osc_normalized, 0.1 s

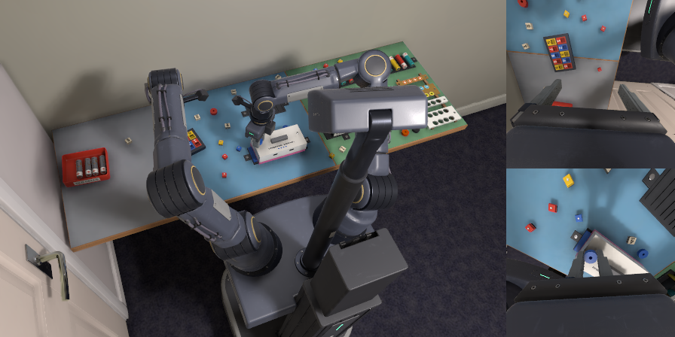R 387 7 77, 0 0 -100, 66 -75 0, 23. L 371 266 230, 0 0 -100, -100 0 0, 110. Base. Camera -326 335 1202, 47 -21 -86, -35 -94 4

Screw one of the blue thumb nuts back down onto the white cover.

[0.001, 0.000, -0.010, 0.000, 0.000, 0.000, 0.81, 0.000, 0.000, 0.000, 0.000, 0.000, 0.000, -0.99, 0.000, 0.000, 0.000]
